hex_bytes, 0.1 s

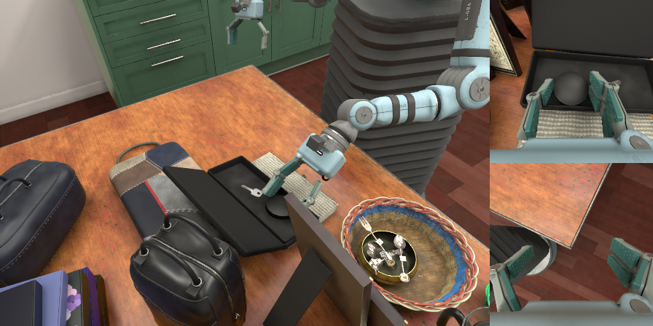R -15 527 1111, -8 96 -28, -81 9 57, 120. L 56 547 440, -66 56 -50, -66 -11 75, 62. Camera 597, -3 70 71, 100 5 0

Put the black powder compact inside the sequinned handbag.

8008008008008008000007EA7F67EA8057F080A886
